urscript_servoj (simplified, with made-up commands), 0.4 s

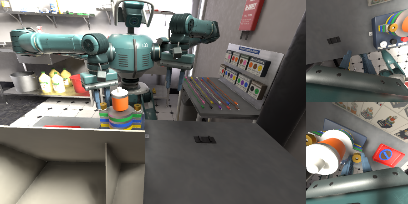R joints 106 43 -96 101 -77 93 38, 457 -186 992, -1 0 -100, 33 -94 0, 24. L joints 117 21 -102 81 -65 92 15, 493 79 1059, 0 -1 -100, -68 -74 0, 34. Torso joints 341. Base. Camera 969 -168 1253, -84 29 -45, 31 95 5
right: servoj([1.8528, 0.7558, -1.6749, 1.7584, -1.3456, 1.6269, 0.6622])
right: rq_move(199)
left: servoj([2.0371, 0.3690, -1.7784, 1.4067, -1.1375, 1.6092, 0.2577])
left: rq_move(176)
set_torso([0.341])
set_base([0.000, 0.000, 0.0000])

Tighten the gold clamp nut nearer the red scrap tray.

right: servoj([1.8536, 0.7574, -1.6743, 1.7594, -1.3490, 1.6230, 0.6750])
right: rq_move(172)
set_base([0.000, 0.000, 0.0001])
